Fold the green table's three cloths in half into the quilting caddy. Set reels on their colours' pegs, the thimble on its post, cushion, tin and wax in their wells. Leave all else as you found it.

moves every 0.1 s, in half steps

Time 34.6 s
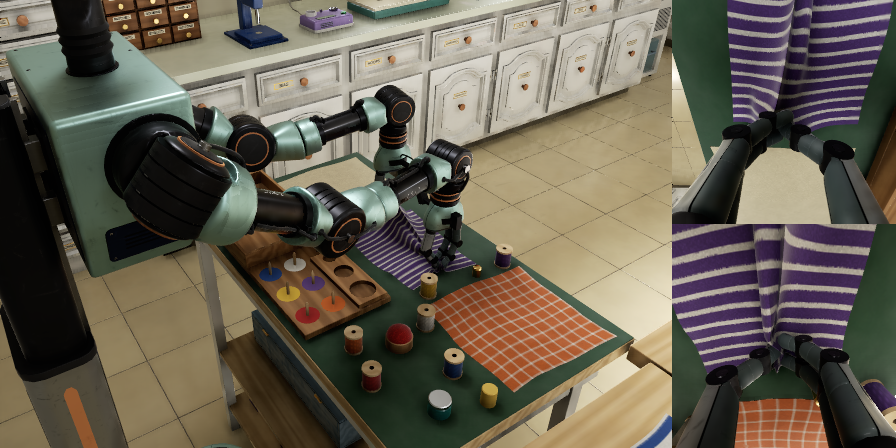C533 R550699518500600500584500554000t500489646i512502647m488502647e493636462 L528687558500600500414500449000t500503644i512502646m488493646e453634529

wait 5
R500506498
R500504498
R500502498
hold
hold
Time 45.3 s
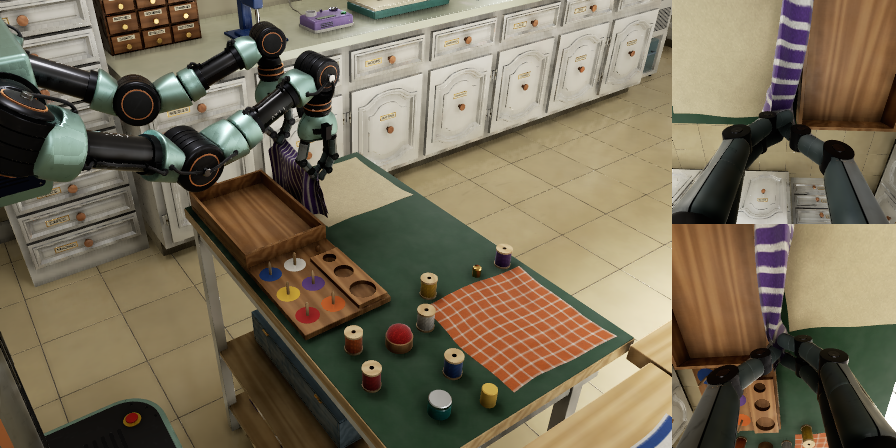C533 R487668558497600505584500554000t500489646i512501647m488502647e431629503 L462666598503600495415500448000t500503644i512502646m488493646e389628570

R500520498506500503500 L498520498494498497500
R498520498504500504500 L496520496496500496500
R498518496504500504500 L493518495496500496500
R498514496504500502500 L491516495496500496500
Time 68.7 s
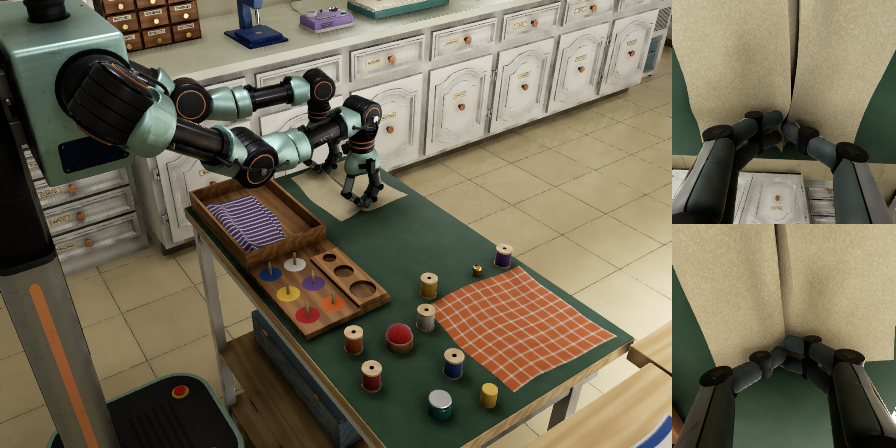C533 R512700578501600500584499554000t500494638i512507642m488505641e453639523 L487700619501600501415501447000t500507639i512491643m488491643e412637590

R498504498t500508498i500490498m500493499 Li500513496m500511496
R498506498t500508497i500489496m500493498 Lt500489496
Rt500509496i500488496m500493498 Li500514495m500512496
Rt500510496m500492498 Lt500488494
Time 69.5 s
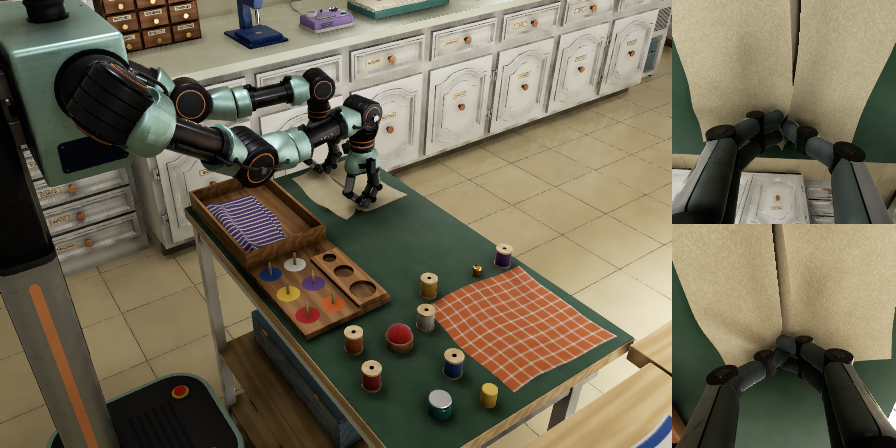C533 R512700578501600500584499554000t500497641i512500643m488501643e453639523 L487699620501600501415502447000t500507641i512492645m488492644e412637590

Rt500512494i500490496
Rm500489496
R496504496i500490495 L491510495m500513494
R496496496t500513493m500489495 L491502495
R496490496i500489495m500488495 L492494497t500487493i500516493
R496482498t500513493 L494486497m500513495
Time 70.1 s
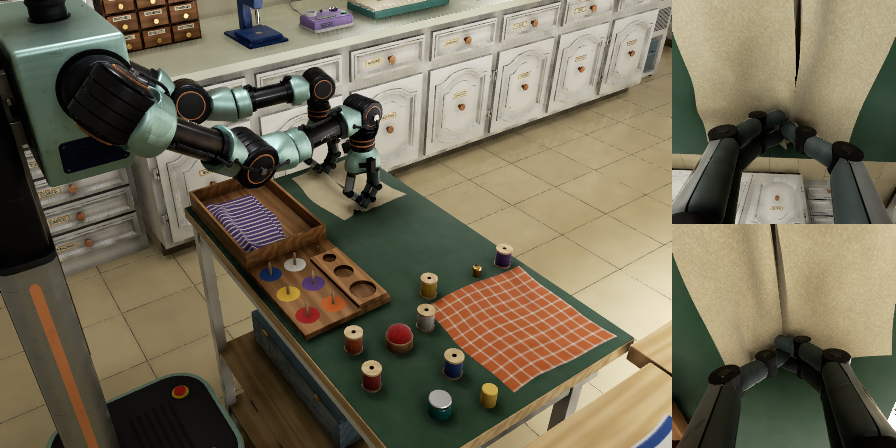C533 R512699578500600500584500554000t500498641i512498643m488501644e453639523 L487699619501600500415501447000t500506641i512494644m488493644e412638590

R496474498i500490495 L494480497t500487493i500514494m500513494
R496474498m500487494 L496476498
R498478498t500514492i500489494 L498478498t500486493m500513494
Rm500487493
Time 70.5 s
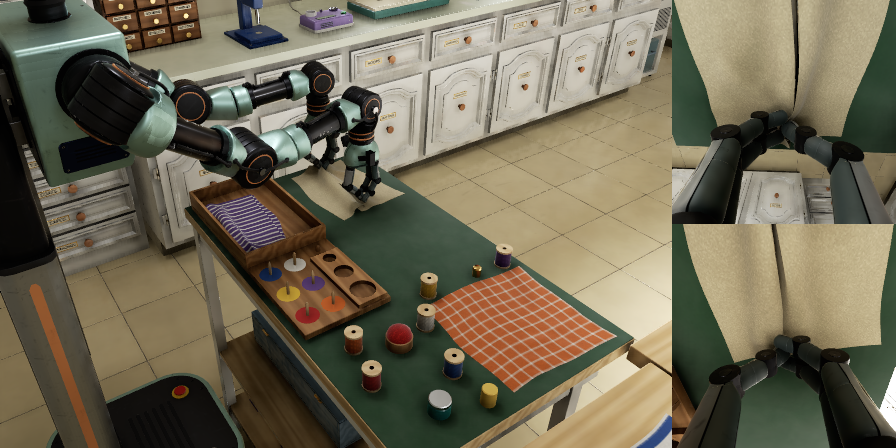C533 R511695578500600500584500554000t500498641i512498643m488500644e452639524 L486695619500600500415500447000t500506641i512496644m488494644e412638589

Li500513494
Rm500487493 Lm500514494
Rt500511494i500491495m500489494 Lt500485492i500514493
Rt500505497i500497498m500494497
R498496498t500501499i500501500m500498499 L498496498m500514493
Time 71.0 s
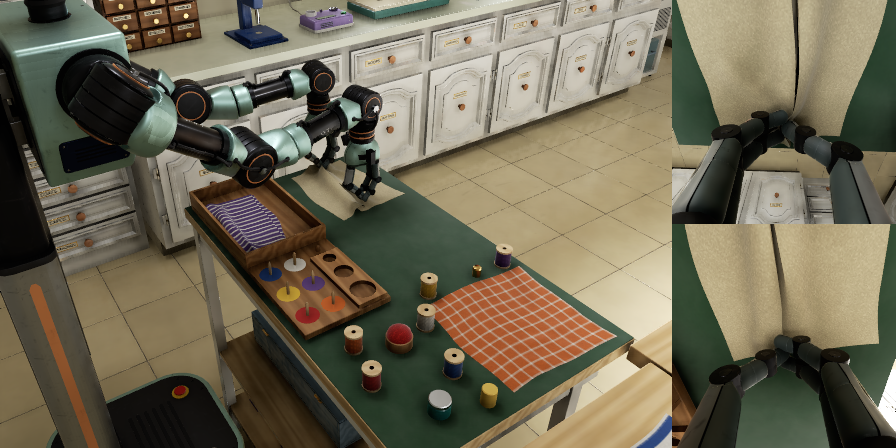C533 R511694578500600500584500554000t500497641i512499643m488501644e453639524 L486695619500600500415500447000t500506642i512496644m488494645e412638589

Rt500487502i500515503m500513502 L498494498
R498496498t500471504i500532504m500527503 L498492498
R498496498t500465504i500538504m500532503 L498490498
R498496498t500473501m500524501 L498490498
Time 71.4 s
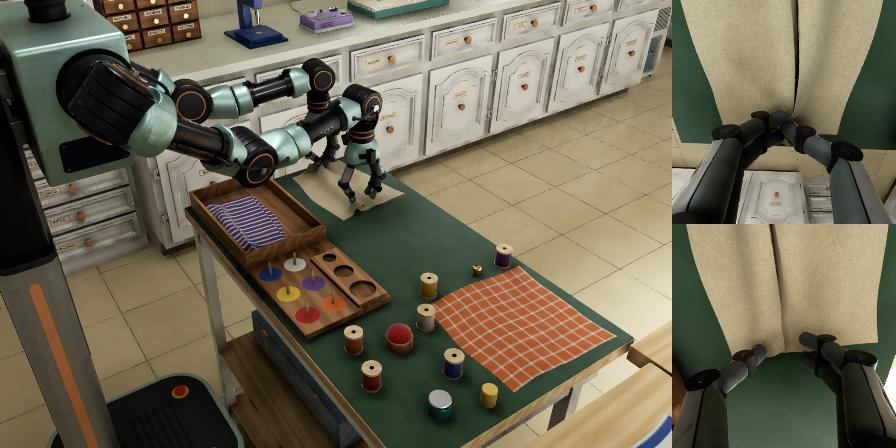C533 R512694578500600500584500554043t500468645i512529648m488527648e453639524 L486693619500600500415500447000t500506642i512496644m488494645e412638589

R498494498t500486500i500515499m500517499 L498488498
R498494498t500495500m500509499 L496488498
R498494498 L496488498
R496494498m500501500 L498488498
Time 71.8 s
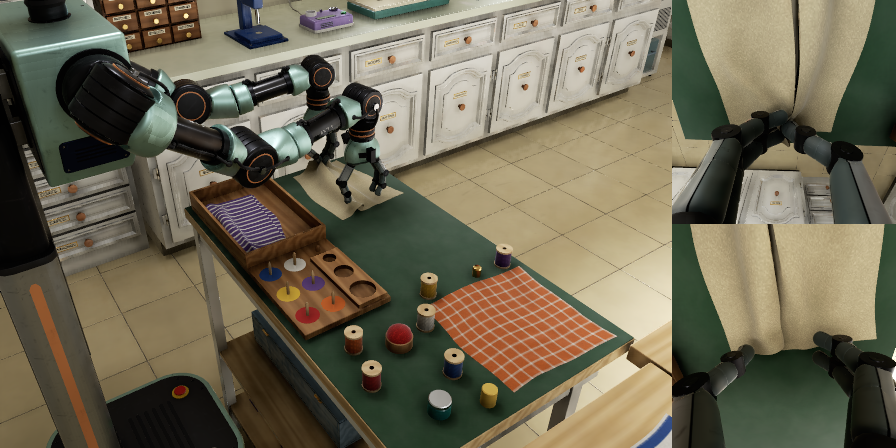C533 R512693578500600500584500554062t500460645i512539647m488539647e453639524 L486691619500600500415500447000t500506642i512496644m488494645e412638589

R498494498t500501500 L498486500
R498496498i500499500 L498486500
R498494498 L498488498
R498494498 L498488498
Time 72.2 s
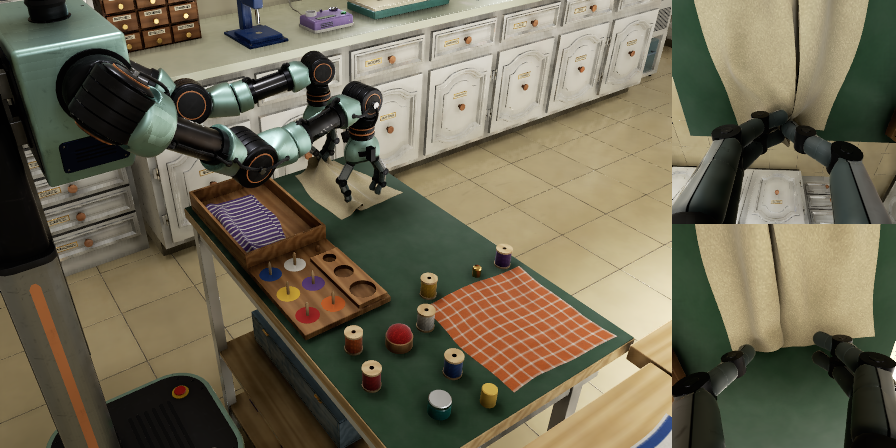C533 R511692578500600500584500554061t500460645i512538647m488538647e452639524 L486689619500600500415500447000t500506642i512496644m488494645e412637589

R498494498 L498488498
L498488498
R498494498 L498488498
L498490498
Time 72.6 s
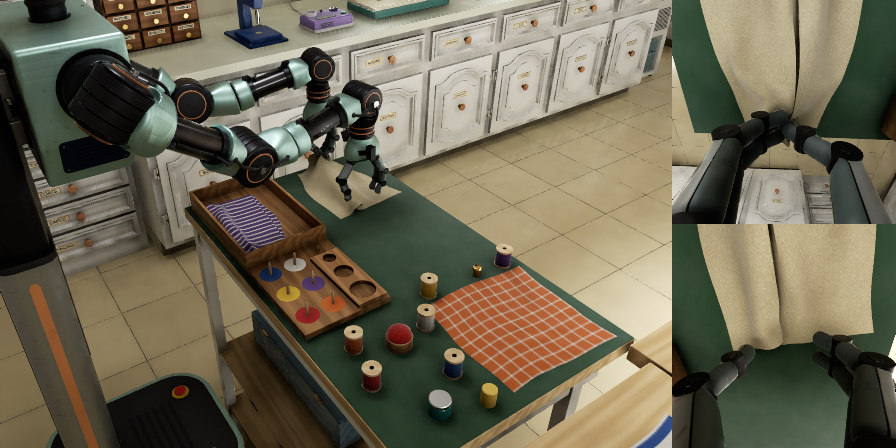C533 R512692578500600500584500554061t500460645i512538647m488538647e452639524 L486686619500600500415500447000t500506642i512496644m488494645e412637589

R498496498 L498492498
L496494498
hold
hold
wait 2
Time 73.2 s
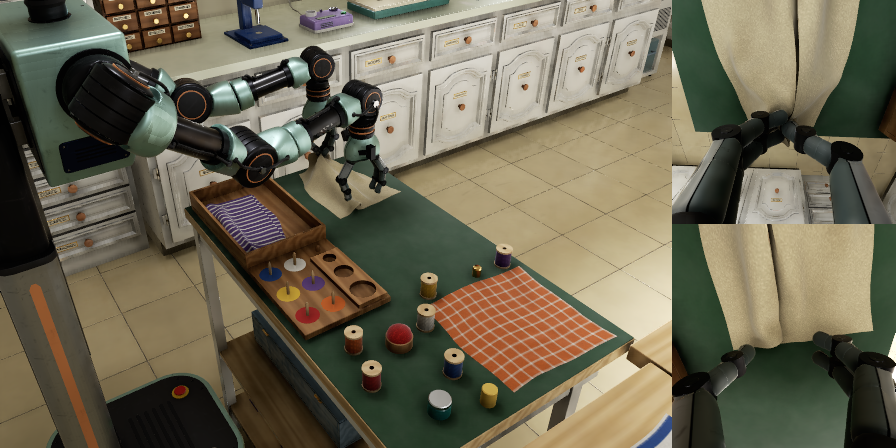C533 R511691578500600500584500554061t500460645i512538647m488538647e452639524 L486686619500600500415500447000t500506642i512496644m488494645e412637589

R490498499502500502500
R480498500504500504500
R474500501506500503500
R474502501509500505500
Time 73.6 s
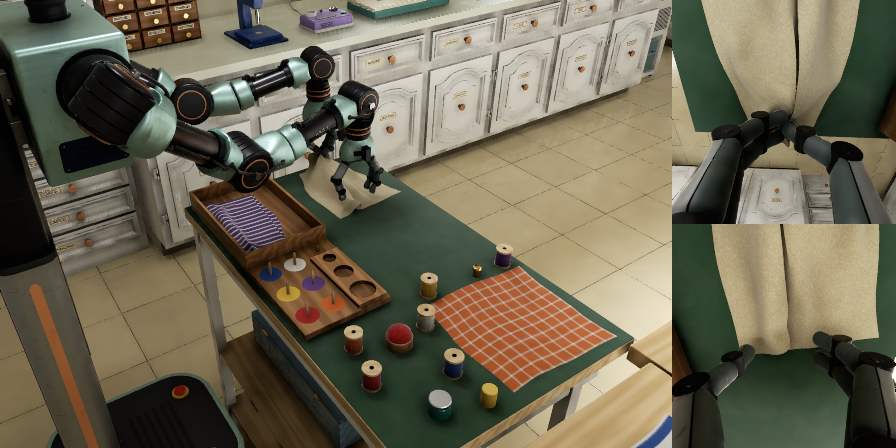C533 R508692578498600504584500554061t500460645i512538647m488538647e450642523 L486686619500600500415500447000t500506642i512496644m488494645e412637589

R478506499509500507500
R484508498509500505500
R490510499506500503500
R494512501504500504500
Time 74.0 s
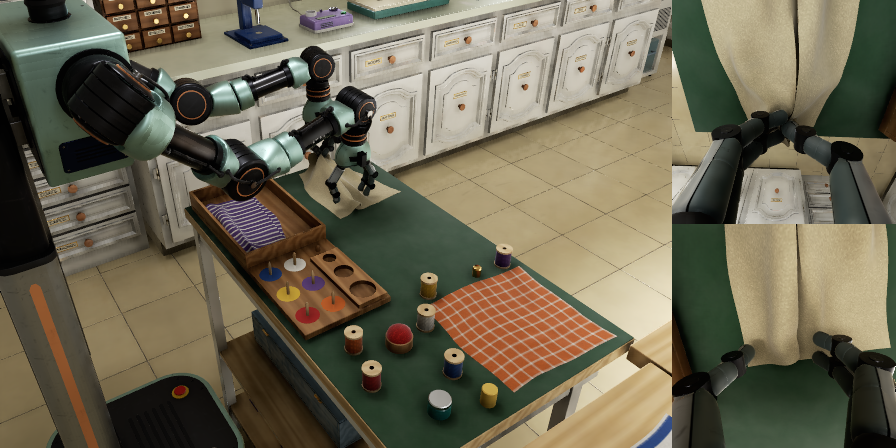C533 R505694579494599509584500554061t500460645i512538647m488538647e448645521 L486686619500600500415500447000t500506642i512496644m488494645e412637589

R496514500
R496514498
R498508498
hold
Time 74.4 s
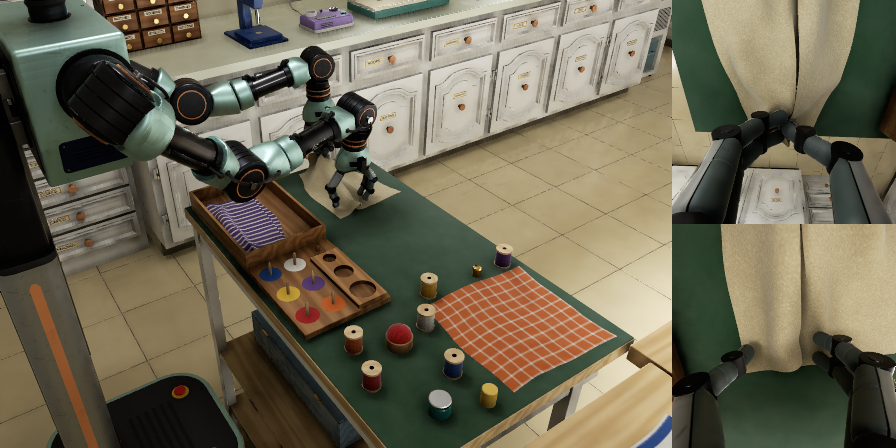C533 R504697579493599510584500554061t500460645i512538647m488538647e448645521 L486686619500600500415500447000t500506642i512496644m488494645e412637589

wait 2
R498500498
R498506498
R498512498
R498512498
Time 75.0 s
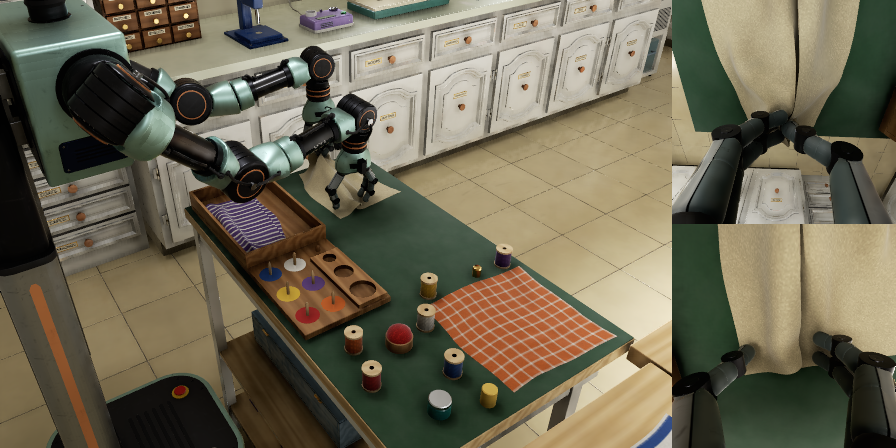C533 R504698579493599510584500554061t500460645i512538647m488538647e448645520 L486686619500600500415500447000t500506642i512496644m488494645e412637589

R498510498
R496508498
L500498500
R496506498500500502500
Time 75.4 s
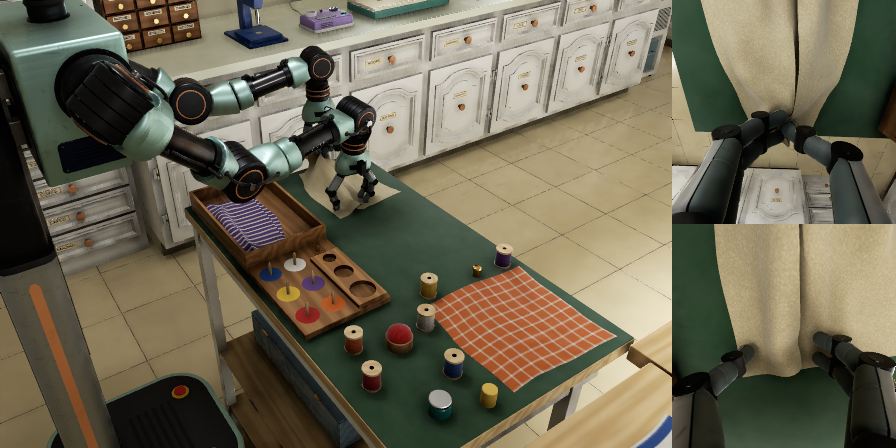C533 R505699579495599510584499554060t500460645i512538647m488538646e448646520 L486686619500600500415500447000t500506642i512496644m488494645e413637589

hold
hold
Rm500501501
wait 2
Rt500492500i500509500m500511501 L498500498
Rt500484500i500517500m500522500 L498502498
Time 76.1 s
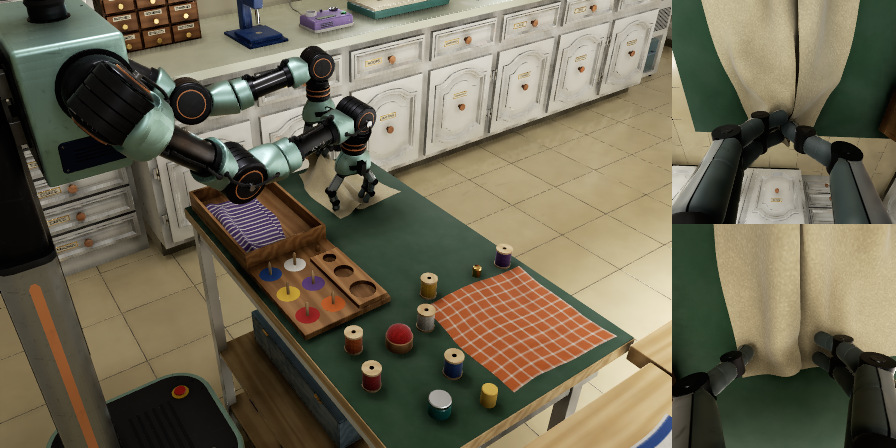C533 R504699579495599511584499553066t500457645i512542647m488538646e448646520 L486686619500600500415500447000t500506642i512496644m488494645e413637589

Rt500476500i500524500m500535499 L500504498
Rt500477500i500525499m500544495 L500506498
Rt500485500m500543492 L500506500
R500504500t500492500i500509499m500529490 L500506500
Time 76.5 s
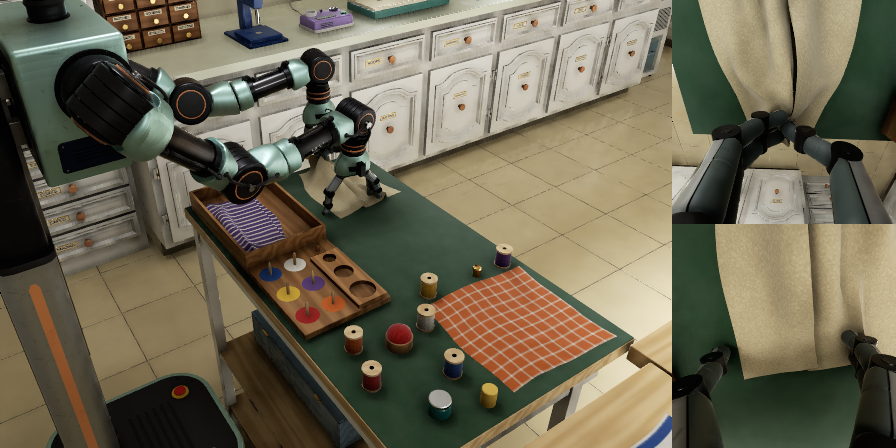C533 R504700579494599510584499554126t500432646i512569647m488582642e448646520 L486688619500600500415500447000t500506642i512496644m488494645e413637589

R498500498t500495500m500505499 L498504500
R496500496t500496499m500488505 L496504498
R496502496t500495499m500484507 L496504498
Rt500497498m500488504 L498504498
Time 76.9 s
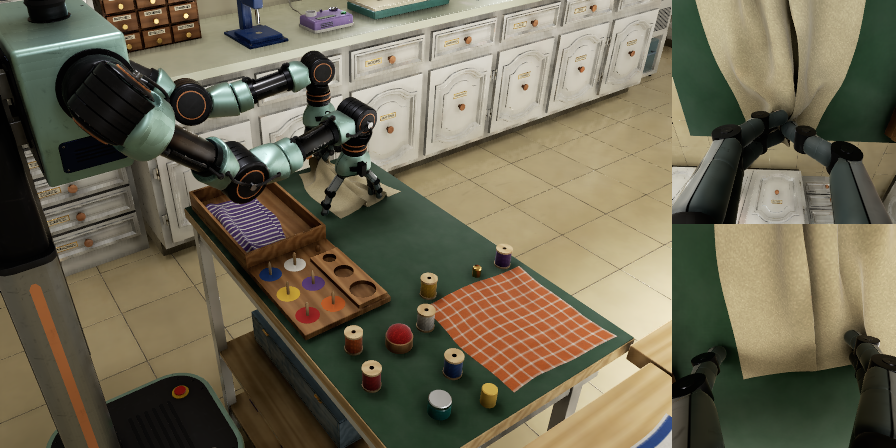C533 R504700579494599510584500554126t500427645i512570646m488578644e448646520 L486689619500600500415500447000t500506642i512496644m488494645e412637589

Rt500498499m500492502 L498504498
R496504496m500491503 L498504498
R494504497m500490503 L498504498
R493506495t500501501m500490504 L498504498
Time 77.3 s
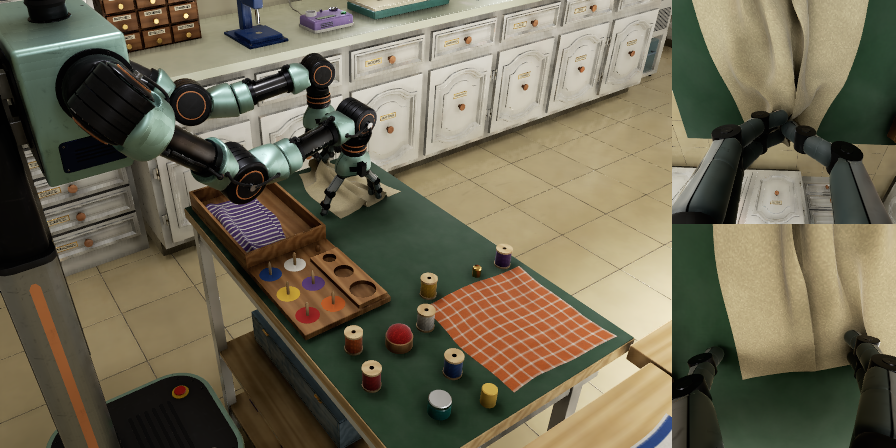C533 R504700579494599511584499554126t500426644i512570646m488575645e448646520 L486690619500600500415500447000t500506642i512496644m488494645e412637589

R493506495t500502501m500489504 L500504498
R491506495m500489504 L500506498
Rt500502501m500488504 L500506498
R491506495m500488504 L498504498
